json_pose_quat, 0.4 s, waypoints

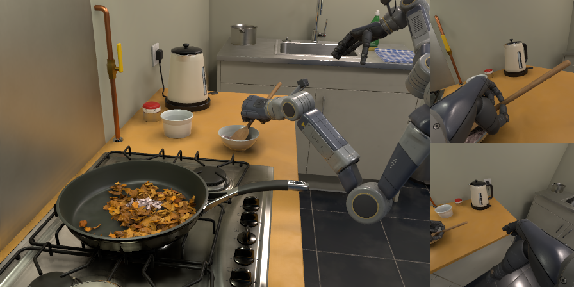R 531 -18 241, 6 52 -85, 100 -6 3, 96, tips 15 -12 123, 21 106 124, 4 106 125, -13 107 122, -28 104 102. L 614 309 72, 54 -34 -77, -82 -43 -39, 0, tips 18 -34 107, 19 -54 109, 7 -45 63, -11 -43 56, -22 -42 51. Camera -284 1121 529, 73 -54 -41, -59 -81 1
{"right": {"position": [0.531, -0.018, 0.241], "rotation": [0.174, -0.697, -0.664, -0.207], "gripper": 0.096, "thumb": [0.015, -0.012, 0.123], "index": [0.021, 0.106, 0.124], "middle": [0.004, 0.106, 0.125], "ring": [-0.013, 0.107, 0.122], "little": [-0.028, 0.104, 0.102]}, "left": {"position": [0.614, 0.309, 0.072], "rotation": [0.014, -0.774, 0.533, -0.342], "gripper": 0.000, "thumb": [0.018, -0.034, 0.107], "index": [0.019, -0.054, 0.109], "middle": [0.007, -0.045, 0.063], "ring": [-0.011, -0.043, 0.056], "little": [-0.022, -0.042, 0.051]}}

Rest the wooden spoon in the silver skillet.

{"right": {"position": [0.531, -0.018, 0.240], "rotation": [0.174, -0.697, -0.664, -0.208]}, "left": {"position": [0.613, 0.312, 0.062], "rotation": [0.088, -0.778, 0.571, -0.249], "thumb": [0.020, -0.053, 0.095], "index": [0.024, -0.033, 0.092], "middle": [0.007, -0.044, 0.063], "ring": [-0.010, -0.043, 0.056], "little": [-0.021, -0.041, 0.051]}}
